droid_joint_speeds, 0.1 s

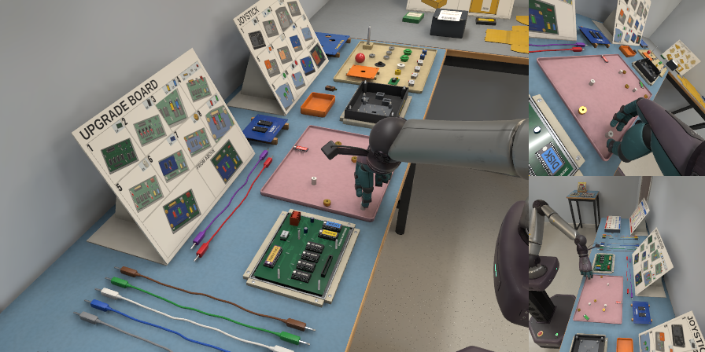R joints -83 49 -87 122 22 43 59, 426 -2 39, 0 0 -100, 35 -94 0, 21, tips 15 29 124, 24 65 125, 6 65 125, -10 40 67, -21 39 59. Torso joints 596. Base. Camera 276 859 693, 33 -75 -57, -92 -39 -3

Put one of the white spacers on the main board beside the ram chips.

[0.01, 0.03, 0.06, 0.02, 0.03, -0.04, 0.02, 0.78, 0.000, 0.000, 0.000, 0.000, 0.000, 0.000, 0.000, 0.000, 0.000, 0.000, 0.000, 0.000, 0.000, 0.000, 0.000, 0.000, 0.000, 0.000, 0.00]
